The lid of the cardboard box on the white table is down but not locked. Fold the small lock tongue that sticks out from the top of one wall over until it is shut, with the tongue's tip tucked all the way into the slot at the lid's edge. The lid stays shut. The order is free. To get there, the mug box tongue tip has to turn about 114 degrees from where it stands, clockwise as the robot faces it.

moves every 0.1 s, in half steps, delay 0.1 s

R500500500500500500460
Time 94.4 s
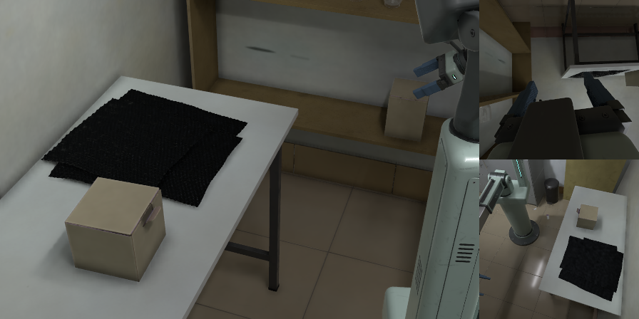C538 R618774683422558522480510402094e658740646

R492498494501498498460
R480496481504496497460
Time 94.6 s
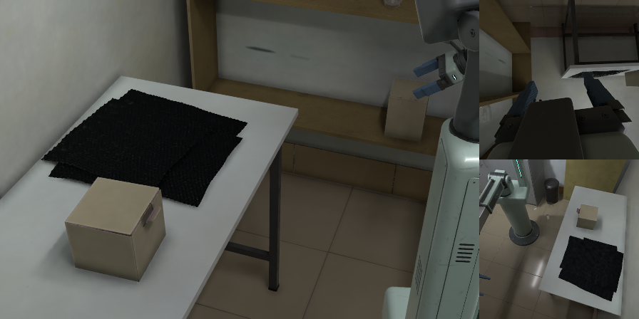C538 R618774682422559522481510402088e657740645

R462492464506494496460
R445488449507490495460
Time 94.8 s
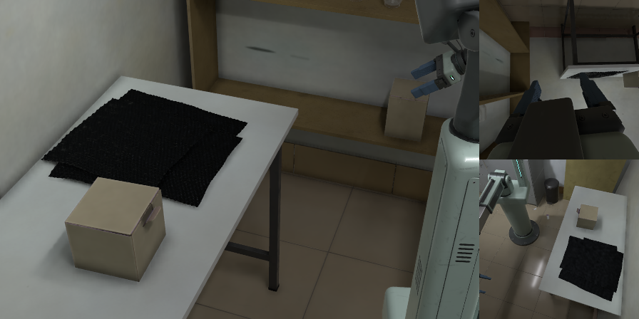C538 R615773680422559521482512402074e656739644

R428484434510488494460
R421482429511486492460
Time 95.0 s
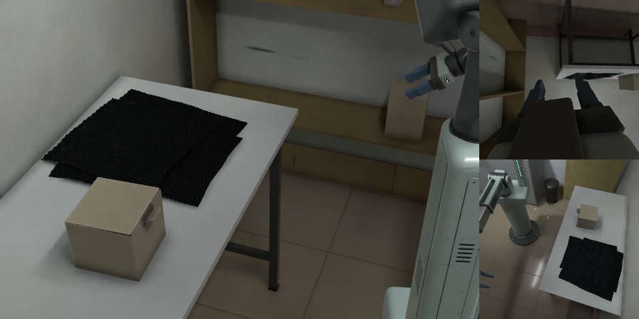C538 R607772672423560520488516402052e647737636

R418482422511484490462
R417484424511484490500
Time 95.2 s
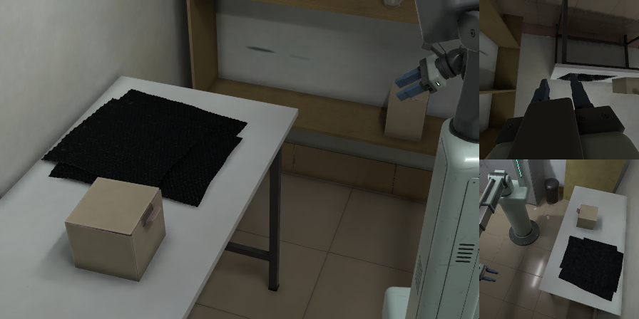C538 R598770665424562518494521402034e639734629

R414482421511484492500
R416480422511484492500
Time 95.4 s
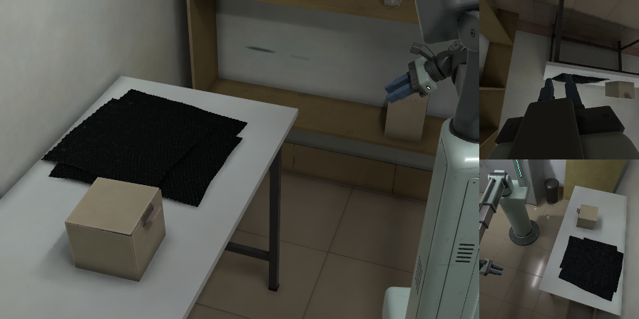C538 R589768656425564516500525403016e630732622

R418482422511484492500
R418484422512484493500
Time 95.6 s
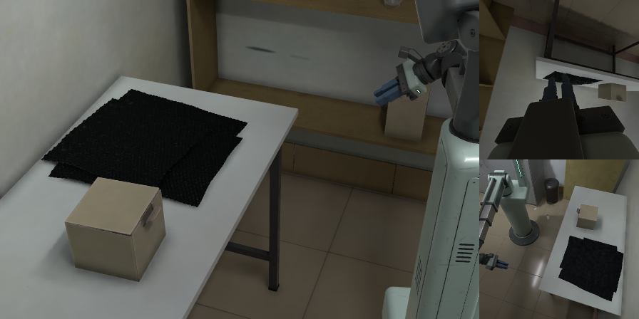C538 R580766648426566515506528404014e622729615

R417484424512484493500
R417482424511484490500
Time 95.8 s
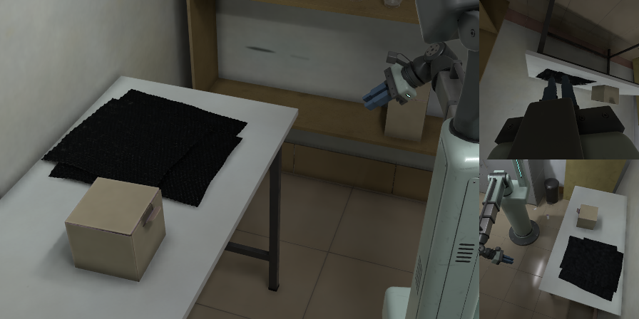C538 R572764640427567514512533406014e614727607

R415482423511484490500
R416482422511486492500
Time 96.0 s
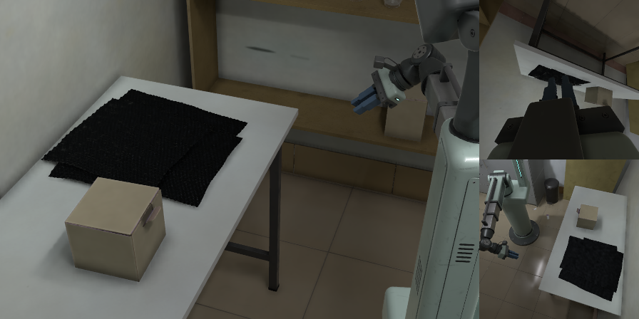C538 R563762632430570513519536409014e605724600

R417482424511486492500
R415482423511484492500
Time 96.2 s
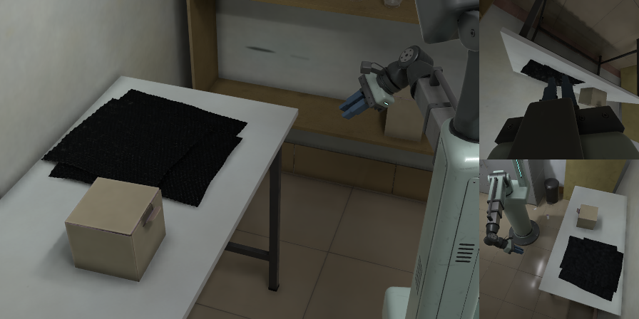C538 R554760624431571512525539411014e597722593

R415484423511484492500
R416484422512484493500
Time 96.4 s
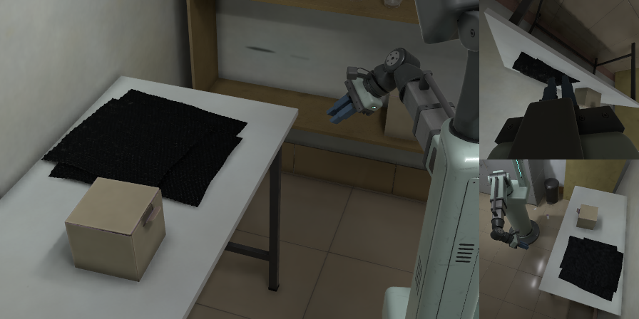C538 R545759616433573511531541414014e589720586

R417484424512484493500
R419484425511484492500
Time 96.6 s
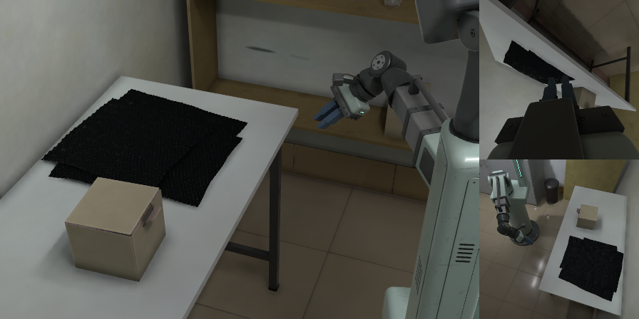C538 R537757608434575511537544418014e581718578

R417484424511484492500
R417486424511484492500
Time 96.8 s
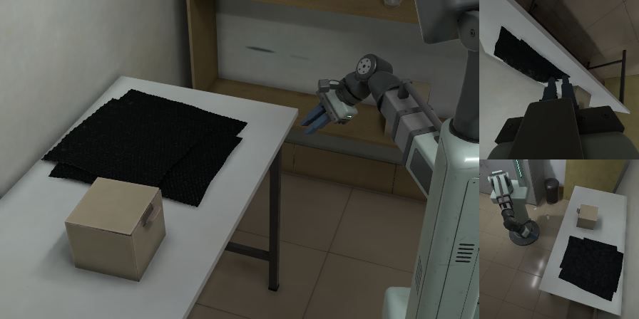C538 R528755600436577510543546423014e573715571

R417486424511486492500
R415484423511486492500
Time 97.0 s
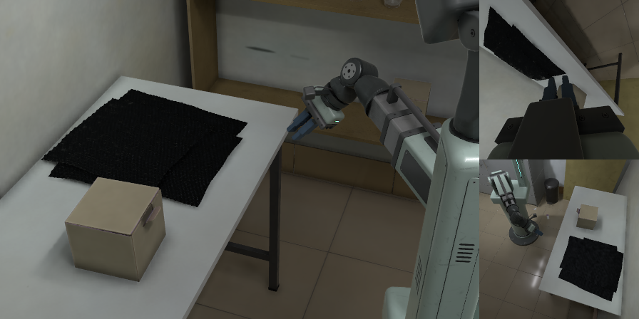C538 R521755594438578509548547426014e569715568

R417486424512484493500
R412486424513482491500
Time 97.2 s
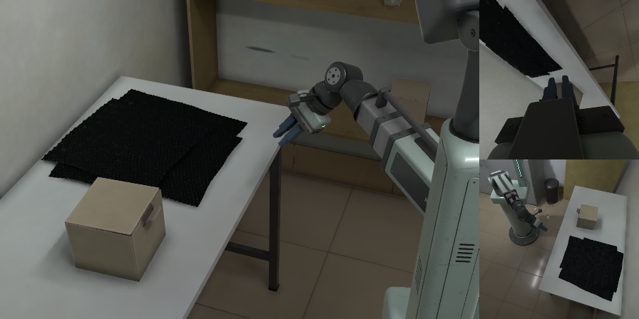C538 R512753586440579510553548430014e561713561

R416486426511484492500
R414488425511484492500
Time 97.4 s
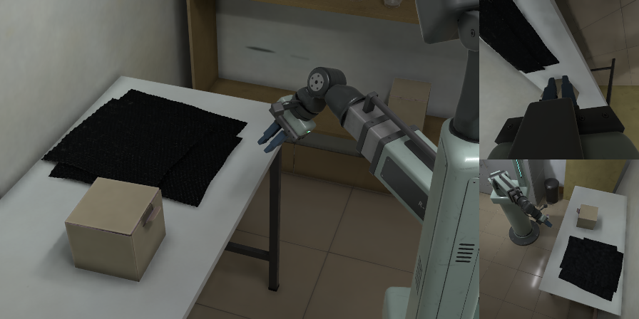C538 R501751577443581510560550437014e548710551

R415490423511484492500
R414490425511484492500
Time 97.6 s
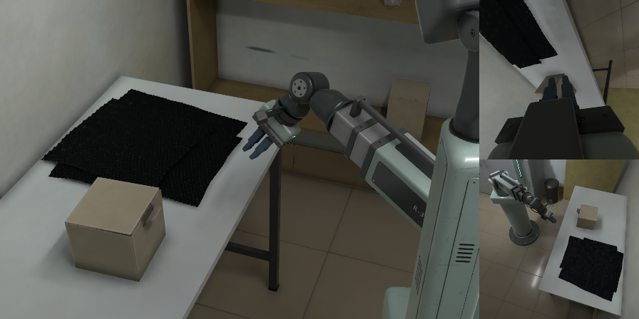C538 R494750571444582510564550442014e544709548

R414490425511484492500
R414492425511484492500
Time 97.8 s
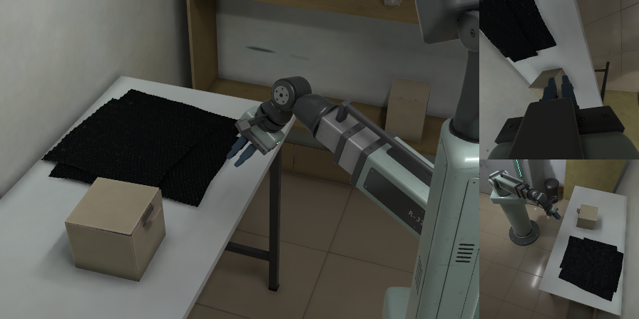C538 R485749563447584510569550447014e535707541

R413494427511486492500
R413496427511486492500
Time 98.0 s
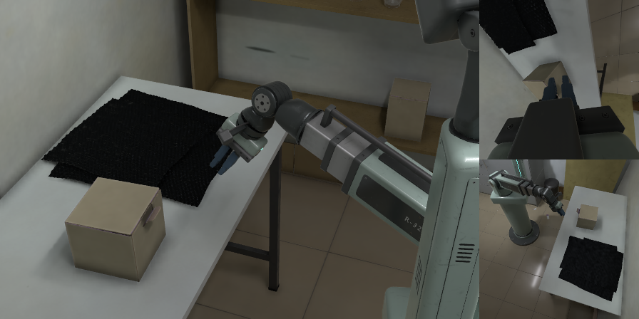C538 R476749555449585511573550453014e527706534

R412500429511484492500
R412506429511484492500
